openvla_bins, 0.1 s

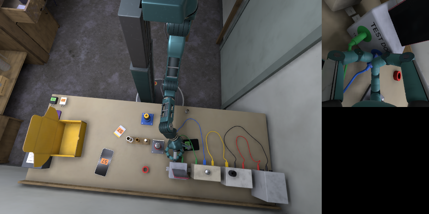R 81 327 975, -4 96 28, -88 10 -46, 4, tips 0 -14 138, 1 1 129, -13 7 138. Base. Camera 1072, 1 -30 -95

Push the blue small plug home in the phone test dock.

128 127 129 128 128 128 0 128 128 128 128 128 128 128 128 128 128 128 128
